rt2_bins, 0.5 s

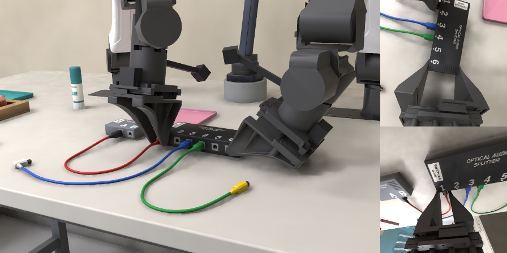R 379 -8 18, 22 -2 -97, 10 99 0, 20. L 348 126 17, -6 -57 -82, -100 8 1, 60. Camera 991 379 256, -84 -45 -29, -46 89 -4

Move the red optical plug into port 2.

0 128 130 128 130 128 128 255 128 128 128 128 128 128 87
